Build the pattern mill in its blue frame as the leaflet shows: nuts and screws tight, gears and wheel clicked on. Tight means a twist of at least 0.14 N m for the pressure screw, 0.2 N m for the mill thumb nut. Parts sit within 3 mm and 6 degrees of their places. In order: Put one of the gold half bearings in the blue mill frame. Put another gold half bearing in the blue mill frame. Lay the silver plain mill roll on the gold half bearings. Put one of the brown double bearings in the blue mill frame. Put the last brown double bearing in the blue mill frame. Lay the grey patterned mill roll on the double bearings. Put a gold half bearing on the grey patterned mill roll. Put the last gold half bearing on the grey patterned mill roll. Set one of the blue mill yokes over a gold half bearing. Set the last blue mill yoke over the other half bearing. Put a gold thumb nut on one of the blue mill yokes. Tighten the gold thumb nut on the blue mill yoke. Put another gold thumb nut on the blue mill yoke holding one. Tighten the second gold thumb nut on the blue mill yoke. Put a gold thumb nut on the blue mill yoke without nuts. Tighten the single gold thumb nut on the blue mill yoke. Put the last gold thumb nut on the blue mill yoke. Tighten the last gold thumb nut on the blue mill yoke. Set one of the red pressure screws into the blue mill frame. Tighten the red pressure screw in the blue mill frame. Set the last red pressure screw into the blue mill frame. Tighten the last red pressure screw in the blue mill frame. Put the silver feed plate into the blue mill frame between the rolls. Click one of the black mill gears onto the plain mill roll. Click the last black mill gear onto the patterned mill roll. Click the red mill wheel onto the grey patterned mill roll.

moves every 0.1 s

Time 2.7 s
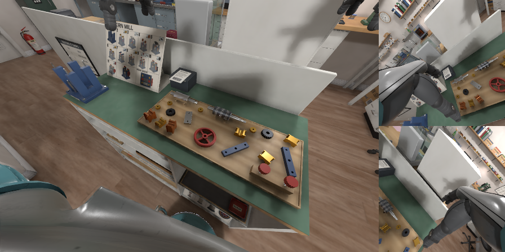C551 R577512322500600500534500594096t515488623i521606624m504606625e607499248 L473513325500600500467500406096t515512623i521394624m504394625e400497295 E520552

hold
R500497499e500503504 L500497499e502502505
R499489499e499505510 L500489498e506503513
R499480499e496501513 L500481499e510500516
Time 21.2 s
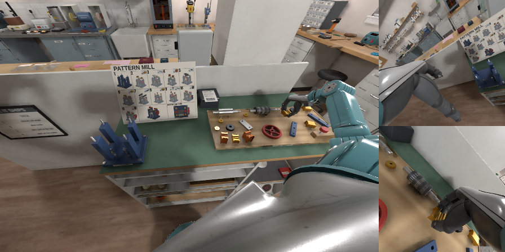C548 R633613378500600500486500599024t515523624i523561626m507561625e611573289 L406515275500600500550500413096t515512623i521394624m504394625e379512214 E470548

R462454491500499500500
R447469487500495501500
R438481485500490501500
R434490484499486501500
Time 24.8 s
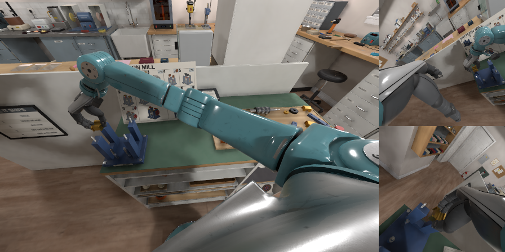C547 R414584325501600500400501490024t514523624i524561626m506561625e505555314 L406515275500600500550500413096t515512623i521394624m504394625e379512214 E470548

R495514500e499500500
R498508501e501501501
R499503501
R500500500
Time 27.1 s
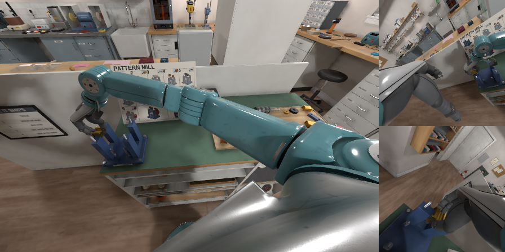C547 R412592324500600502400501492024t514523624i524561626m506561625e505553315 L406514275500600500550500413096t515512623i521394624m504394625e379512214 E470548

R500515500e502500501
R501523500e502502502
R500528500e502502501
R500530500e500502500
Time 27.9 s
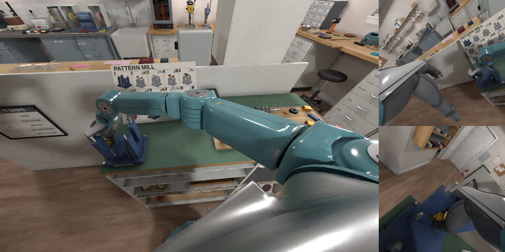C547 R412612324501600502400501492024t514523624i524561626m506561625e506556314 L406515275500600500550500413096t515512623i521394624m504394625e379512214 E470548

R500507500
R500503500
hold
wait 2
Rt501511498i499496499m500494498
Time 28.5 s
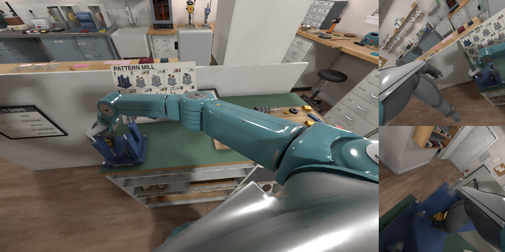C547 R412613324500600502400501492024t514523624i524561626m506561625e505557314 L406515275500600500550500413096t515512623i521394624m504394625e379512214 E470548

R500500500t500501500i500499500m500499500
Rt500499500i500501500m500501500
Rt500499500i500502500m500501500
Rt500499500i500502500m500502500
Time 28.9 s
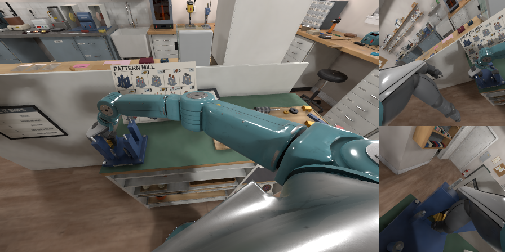C547 R412613324500600502400501492028t514520625i524563626m506563626e505557314 L406515275500600500550500413096t515512623i521394624m504394625e379512214 E470548

Rt500498500i500503500m500503500
Rt500495499i500509499m500509499
Rt501497499
Rt501500500i500506500
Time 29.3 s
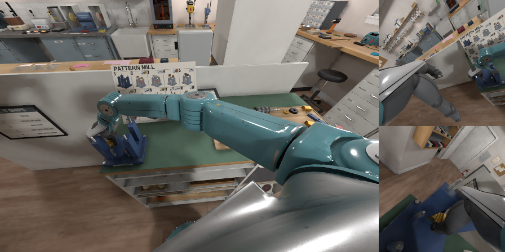C547 R412613324500600502400501492039t514517624i524570625m506570625e505557314 L406515275500600500550500413096t515512623i521394624m504394625e379512214 E470548

Rt501504500
Rt500504500
Rt500503500
hold
hold
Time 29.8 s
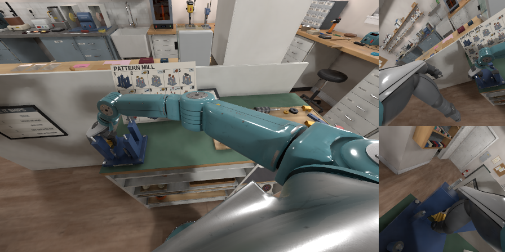C547 R412613324500600502400501492038t515520624i524573626m506572625e505557314 L406515275500600500550500413096t515512623i521394624m504394625e379512214 E470548

R500489500t500499500i500501500m500502500
R500477500
R500459500
R501446500e503467510
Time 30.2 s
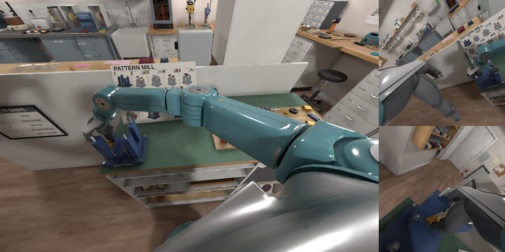C547 R412604324500600502400501492040t515519624i524574626m507574625e506553316 L406515275500600500550500413096t515512623i521394624m504394625e379512214 E470548

R505437501500501500500
R514439502
R535459504499502500500
R556481507499503500500e557490531
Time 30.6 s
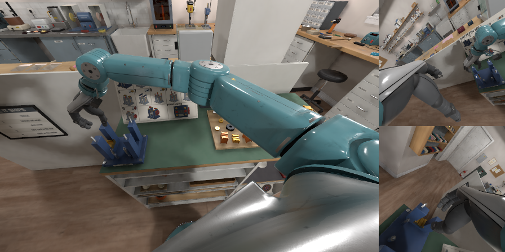C547 R419581325500600502400500493040t515519624i524574626m507574625e514540323 L406515275500600500550500413096t515512623i521394624m504394625e379512214 E470548

R568495509499503499500
R570499508499503499500
R569503507499503500500
R569505507499503500500
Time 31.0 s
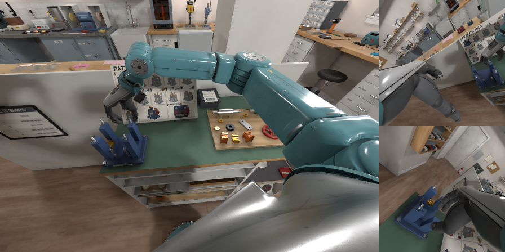C547 R447579328500600502400500498040t515519624i524574626m507574625e543540332 L406515275500600500550500413096t515512623i521394624m504394625e379512214 E470548

R570509508499503499500e569503501
R569512508499503499500
R568515508499503499500
R567517508499503499500
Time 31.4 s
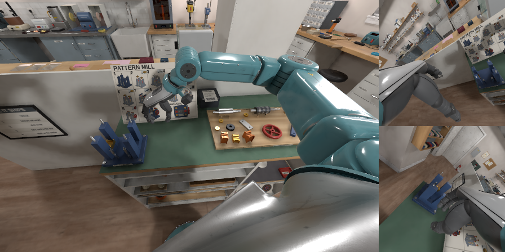C547 R476583331499600501400499503040t515519624i524574626m507574625e572542330 L406514275500600500550500413096t515512623i521394624m504394625e379512214 E470548

R568518508499503499500
R568518508499503499500
R567517507499503499500
R566517507499502499500
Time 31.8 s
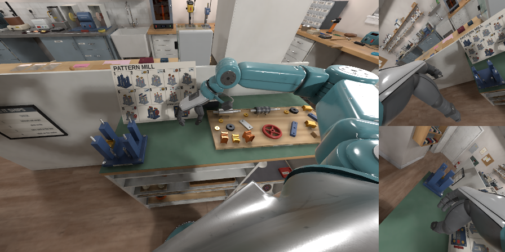C547 R504590335500600501400500507040t515519624i524574626m507574625e598543317 L406514275500600500550500413096t515512623i521394624m504394625e379512214 E470548

R566517508499502500500
R565518508499503500500
R560521507
R553524506
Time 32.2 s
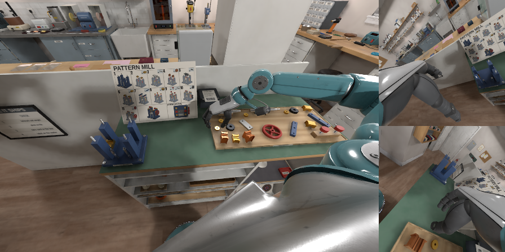C547 R531598338499600500401499511040t515519624i524574626m507574625e615539300 L406514275500600500550500413096t515512623i521394624m504394625e379512214 E470548

R537525504500500499500
R521523503
R508517501
R503512501
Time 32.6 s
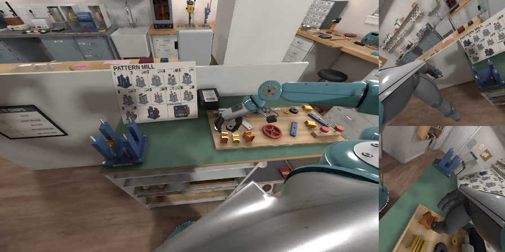C547 R541607339500600500401500511040t515519624i524574626m507574625e618537295 L406514275500600500550500413096t515512623i521394624m504394625e379512214 E470548

hold
R500502500
hold
hold
hold
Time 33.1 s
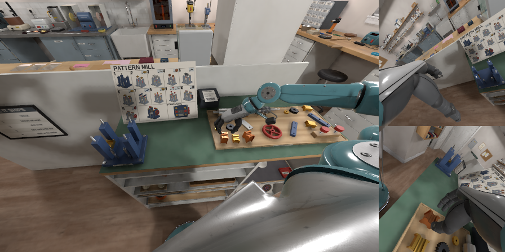C547 R542609339500600500401500511040t515519624i524574626m507574625e618538296 L406514275500600500550500413096t515512623i521394624m504394625e379512214 E470548

R500510500
R500519500
R500521500500499500500
R499517500
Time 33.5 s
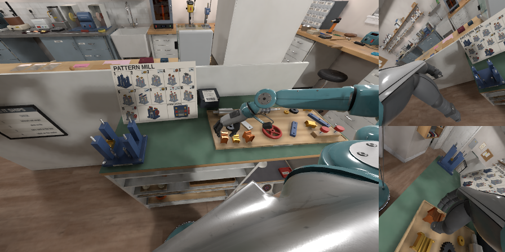C547 R542615339500600500400500510040t515519624i524574626m507574625e616539297 L406514275500600500550500413096t515512623i521394624m504394625e379512214 E470548

R499513500
R500509500
hold
R500501500
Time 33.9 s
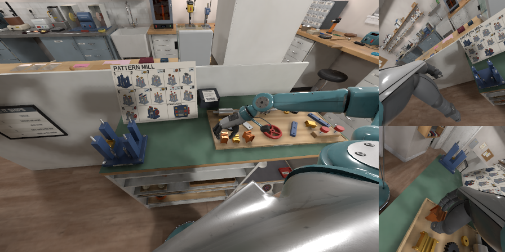C547 R541619339500600500400500510040t515519624i524574626m507574625e616540299 L406514275500600500550500413096t515512623i521394624m504394625e379512214 E470548

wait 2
Rt500505500i500494500m500495500
hold
Rt500505500i500494500m500495500
Rt500504500i500494500m500495500
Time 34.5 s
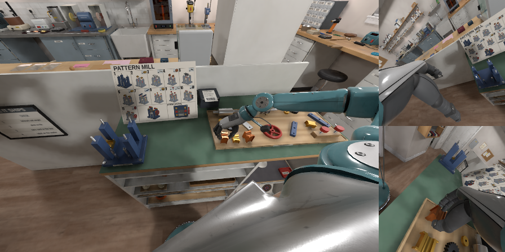C547 R541619339500600500400500510029t515524624i524567626m506569625e616540299 L406514275500600500550500413096t515512623i521394624m504394625e379512214 E470548

Rt500504500i500494500m500495500
Rt500499500i500499500m500495500
Rt500504499i499496499m500499499
Rt501514497i499492498m500495498
Rt502523493i498488496m499492496
Rt502524493i498487496m499490496
Ri498486496m499489496
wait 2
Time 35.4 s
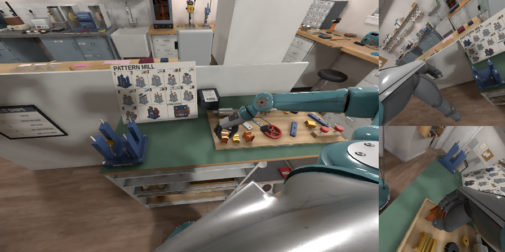C547 R541619339500600500400500510024t515526624i524565626m506565625e616540299 L406514275500600500550500413096t515512623i521394624m504394625e379512214 E470548

Rt502524492m500490496
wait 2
R498495500
R495491500
R490492499
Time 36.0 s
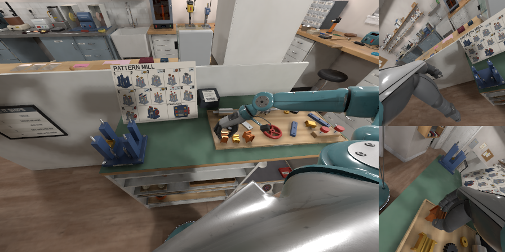C548 R541617339500600500401500510024t515527624i524565626m507565625e616540298 L406514275500600500550500413096t515512623i521394624m504394625e379512214 E470548

R487498498
R490502499
R495504500
hold
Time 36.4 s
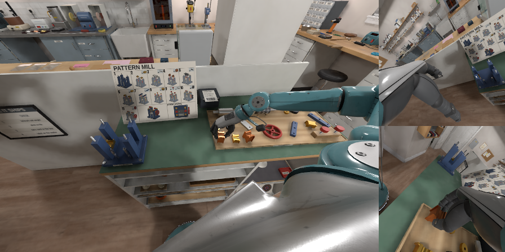C548 R537618339500600500400500510024t515527624i524565626m507565625e614541301 L406514275500600500550500413096t515512623i521394624m504394625e379512214 E470548

hold
R500499500
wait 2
R500500500
R500502500
R500503500
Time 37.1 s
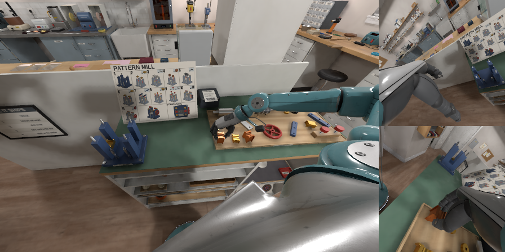C547 R537618339500600500400500510024t515527624i524565626m507565625e614542301 L406514275500600500550500413096t515512623i521394624m504394625e379512214 E470548

hold
R500499500
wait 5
R500500500t502517495i499490497m499493497
Rt501505499i500497499m500498499
Rt500499500i500501500m500501500
Rt500499500i500501500m500501500
Rt500499500i499502500m500502500
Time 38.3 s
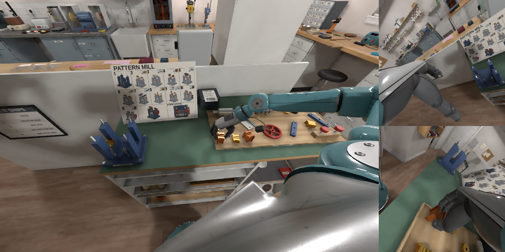C547 R537619339500600500400500510028t515524624i524567626m506567625e614542301 L406514275500600500550500413096t515512623i521394624m504394625e379512214 E470548

Rt500498500i500502500m500502500
Rt500495500i500508500m500506500
Rt500493500i500509500m500507500
Rt500496500i500506499m500506500
hold
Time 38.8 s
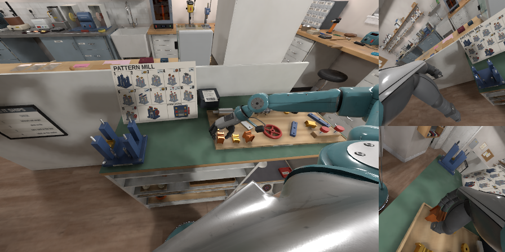C547 R537619339500600500400500510042t515518624i524575626m507574625e614542301 L406514275500600500550500413096t515512623i521394624m504394625e379512214 E470548

hold
hold
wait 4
R501490500
R503479500
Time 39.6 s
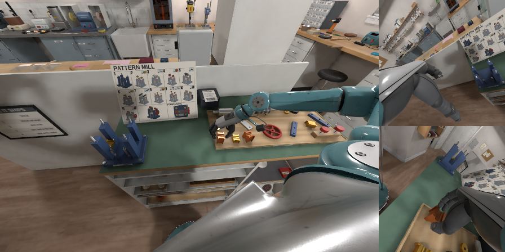C548 R537616339500600500401500510043t515518624i524575625m507575625e614541300 L406514275500600500550500413096t515512623i521394624m504394625e379512214 E470548

R514467500
R527464501500499500500
R540480502
R545502502500498500500
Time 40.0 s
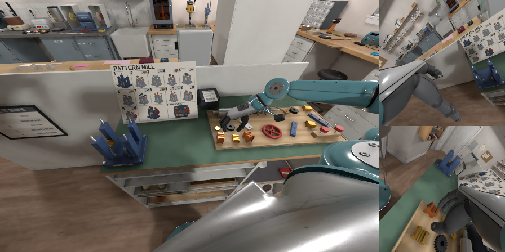C547 R550606339500600500400500509043t515518624i524575625m507575625e619535292 L406514275500600500550500413096t515512623i521394624m504394625e379512214 E470548

R534516502
R518520501
R506517501
R502512500
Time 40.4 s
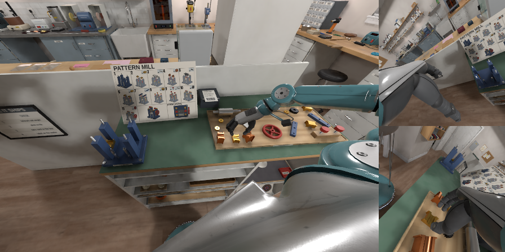C547 R557613340500600500400500508043t515518624i524575625m507575625e621535289 L406514275500600500550500413096t515512623i521394624m504394625e379512214 E470548

R500506500
hold
hold
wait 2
R500510500t500504500i500496500m500496500
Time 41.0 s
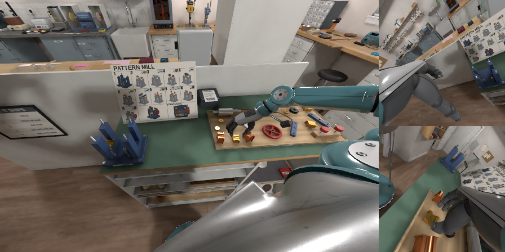C547 R557614340500600500400500508043t515518624i524575625m507575625e620535290 L406514275500600500550500413096t515512623i521394624m504394625e379512214 E470548

R499519500t501507499i500498500m500497499
R499521501t500502500m500499500
R500517501500499500500t500502500i500499500m500499500
R501513500t501510498i499495499m500495499
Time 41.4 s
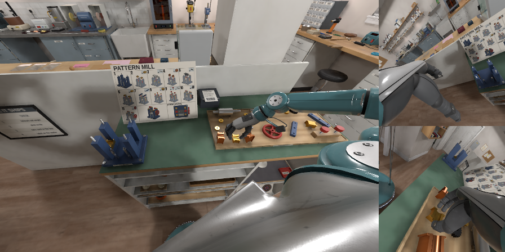C547 R556621340500600500400500507036t515522624i524573625m507573625e619537293 L406514275500600500550500413096t515512623i521394624m504394625e379512214 E470548

R500509500t500501500i500499500m500499500
Rt500508498i500496499m500496499
R500502500t499495501i500501501m500501501
Rt499494501
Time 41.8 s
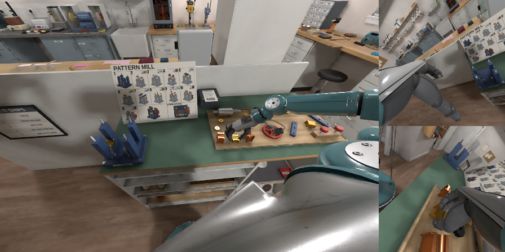C547 R556624340500600500400500507028t515527623i524570625m507570625e618538294 L406514275500600500550500413096t515512623i521394624m504394625e379512214 E470548

R500500500m500502501
Rt500498500
Rt501505500i500495500m500495500
hold
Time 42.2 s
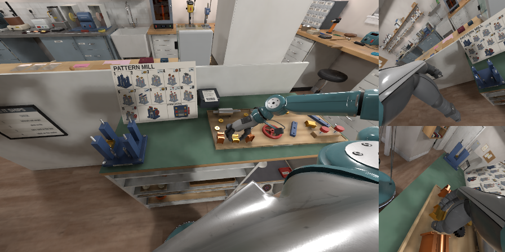C547 R556624340500600500400500507032t515523624i524570626m507570625e618538294 L406514275500600500550500413096t515512623i521394624m504394625e379512214 E470548

Rt500505500i500494500m500495500
Rt500499500i500499500m500499500
Rt500507499i500496499m500497499
Rt501515496i499493498m499493497
Rt502520494i499490497m499491496
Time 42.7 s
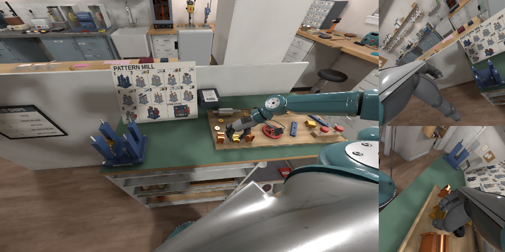C547 R556624340500600500400500507025t515527624i524566626m506566625e618538294 L406514275500600500550500413096t515512623i521394624m504394625e379512214 E470548

hold
Rt502519495i499489497m500490497
hold
hold
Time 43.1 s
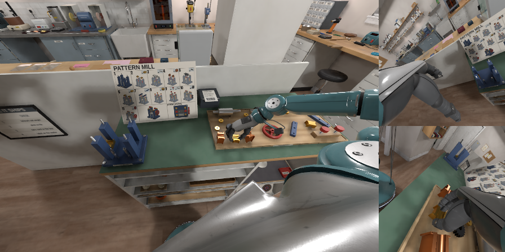C547 R556624340500600500400500507024t515527624i524566625m507566625e618538294 L406514275500600500550500413096t515512623i521394624m504394625e379512214 E470548

hold
R500491500
R500480500
R497463500
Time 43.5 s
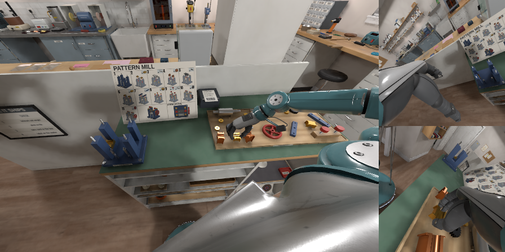C548 R556618340500600500400500507024t515527624i524566625m507566625e619537293 L406514275500600500550500413096t515512623i521394624m504394625e379512214 E470548

R492452499
R477449497500499500500
R462456496499498500500
R448468495499498500500
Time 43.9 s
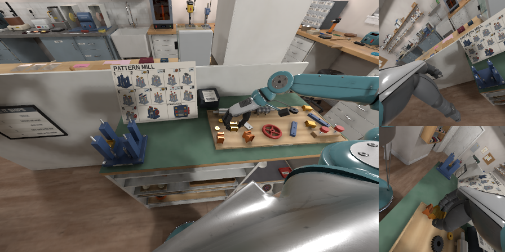C547 R545599339500600500400500505024t515527624i524566625m507566625e620534291 L406514275500600500550500413096t515512623i521394624m504394625e379512214 E470548

R440479494500498501500
R437485493500497501500
R437486493500497501500
R437486493500497500500e462514542
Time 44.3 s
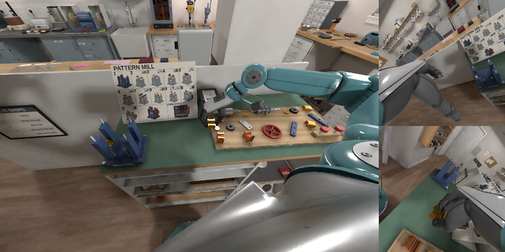C547 R519592336500600500400500501024t515527624i524566625m507566625e610542306 L406514275500600500550500413096t515512623i521394624m504394625e379512214 E470548

R437486492e456510541
R437486493500498501500e452508538
R437487493500497501500e447507535
R437486493500497501500e443504531
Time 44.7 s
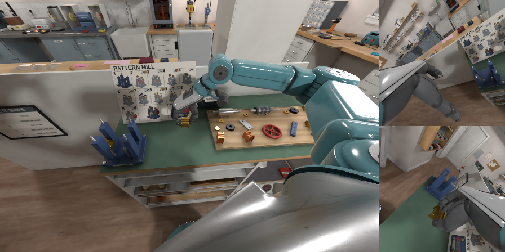C547 R492587333500600500400500497024t515527624i524566625m507566625e590545323 L406514275500600500550500413096t515512623i521394624m504394625e379512214 E470548

R437486493500498500500e440501526
R437486493501498501500e439498520
R437487493501497501500e438495515
R437489493500497501500
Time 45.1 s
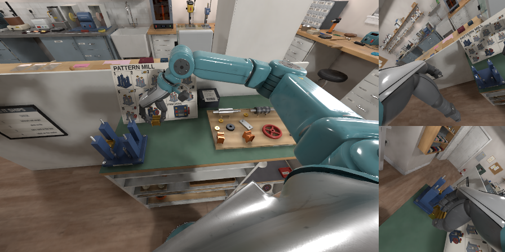C547 R466581330500600500400500493024t515527624i524566625m507566625e564544332 L406514275500600500550500413096t515512623i521394624m504394625e379512214 E470548

R437492493500497501500
R442499493
R451508494
R468515497
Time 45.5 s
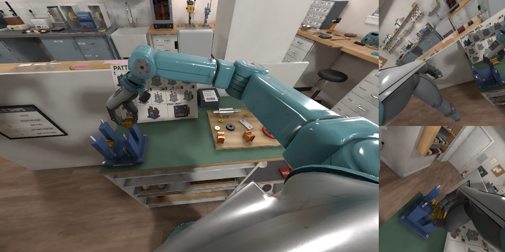C547 R443582327500600500400500491024t515527624i524566625m507566625e540544332 L406514275500600500550500413096t515512623i521394624m504394625e379512214 E470548

R483518499
R495516501
R499511501
R500505501500499500500
